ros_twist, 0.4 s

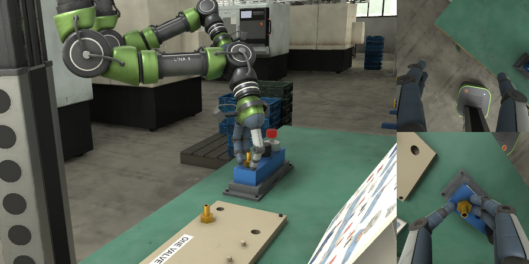R 491 -205 80, -1 0 -100, -31 95 0, 28, tips 0 -24 145, 12 22 147, -12 22 147. L 506 236 219, 37 7 -93, 8 -100 -4, 126, tips 0 75 145, 12 -74 147, -12 -74 147. Base. Camera 376 -1107 397, 0 97 -26, 100 -1 -3

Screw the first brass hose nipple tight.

right_twist: {linear: {x: 0.001, y: 0.005, z: -0.001}, angular: {x: 0.01, y: 0.01, z: 1.93}}
right_gripper: {position: 0.031}
right_thumb: {thumb_x: 0.000, thumb_y: 0.000, thumb_z: 0.000}
right_index: {index_x: 0.000, index_y: 0.000, index_z: 0.000}
right_middle: {middle_x: 0.000, middle_y: -0.003, middle_z: 0.000}
left_twist: {linear: {x: -0.001, y: -0.001, z: 0.001}, angular: {x: 0.00, y: 0.00, z: 0.00}}
left_gripper: {position: 0.126}
left_thumb: {thumb_x: 0.000, thumb_y: 0.000, thumb_z: 0.000}
left_index: {index_x: 0.000, index_y: 0.000, index_z: 0.000}
left_middle: {middle_x: 0.000, middle_y: 0.000, middle_z: 0.000}
cmd_vel: {linear: {x: 0.000, y: 0.000}, angular: {z: 0.000}}
